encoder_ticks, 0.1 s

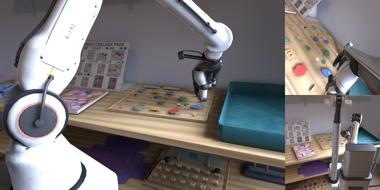R joints 16 25 97 32 52 -100, 683 -54 50, 1 -1 -100, 76 64 0, 22, tips 23 36 155, 24 97 156, 9 62 105, -14 57 94, -30 55 85. Torso joints 401. Base. Camera -88 -465 353, 69 66 -31, 68 -73 -4
2232,2331,3154,2410,2637,912,22,23,36,155,24,97,156,9,62,105,-14,57,94,-30,55,85,401,0,0,2048

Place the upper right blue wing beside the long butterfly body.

2230,2340,3175,2439,2612,891,22,23,36,155,24,97,156,9,62,105,-14,57,93,-30,55,84,401,0,0,2048
